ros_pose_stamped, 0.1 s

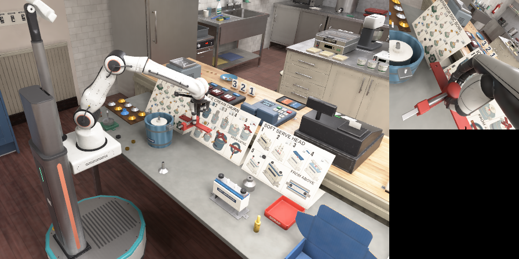R 557 -318 233, -1 0 -100, 78 63 -1, 37, tips 22 37 176, 35 95 178, 9 96 177, -15 60 80, -31 59 72. Base. Camera -546 -1427 1133, 60 60 -53, 73 -69 4
pose: {position: {x: 0.5569, y: -0.3176, z: 0.2326}, orientation: {x: -0.431, y: -0.902, z: 0.002, w: 0.003}}
gripper: {position: 0.0370}
thumb: {thumb_x: 0.0215, thumb_y: 0.0368, thumb_z: 0.1764}
index: {index_x: 0.0346, index_y: 0.0945, index_z: 0.1783}
middle: {middle_x: 0.0090, middle_y: 0.0956, middle_z: 0.1774}
ring: {ring_x: -0.0146, ring_y: 0.0602, ring_z: 0.0800}
little: {little_x: -0.0312, little_y: 0.0595, little_z: 0.0720}
base: {forward: 0.0000, left: 0.0000, turn_left: 0.000}

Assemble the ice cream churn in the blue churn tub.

pose: {position: {x: 0.5472, y: -0.2628, z: 0.2487}, orientation: {x: -0.432, y: -0.902, z: 0.000, w: 0.007}}
gripper: {position: 0.0223}
thumb: {thumb_x: 0.0253, thumb_y: 0.0713, thumb_z: 0.1654}
index: {index_x: 0.0317, index_y: 0.0763, index_z: 0.1731}
middle: {middle_x: 0.0085, middle_y: 0.0800, middle_z: 0.1718}
ring: {ring_x: -0.0149, ring_y: 0.0606, ring_z: 0.0798}
little: {little_x: -0.0306, little_y: 0.0594, little_z: 0.0718}
base: {forward: 0.0000, left: -0.0001, turn_left: 0.000}
